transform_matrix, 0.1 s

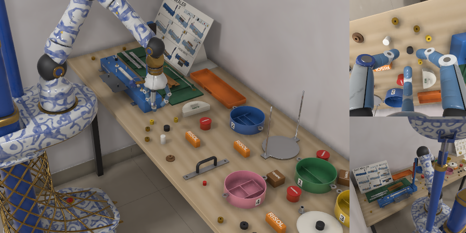R 379 -240 142, 0 0 -100, 67 74 0, 36, tips 0 -26 147, 22 13 147, -22 13 147. Base. Camera -403 -1682 1245, 42 70 -58, 86 -52 0
matrix: -0.741 0.672 -0.005 0.379 0.672 0.741 0.004 -0.240 0.006 0.000 -1.000 0.142; gripper: 0.036; thumb: 0.000 -0.026 0.147; index: 0.022 0.013 0.147; middle: -0.022 0.013 0.147
base: 0.000 0.000 0.000

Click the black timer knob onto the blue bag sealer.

matrix: -0.756 0.655 0.002 0.411 0.655 0.756 -0.002 -0.237 -0.003 0.000 -1.000 0.111; thumb: 0.000 -0.025 0.147
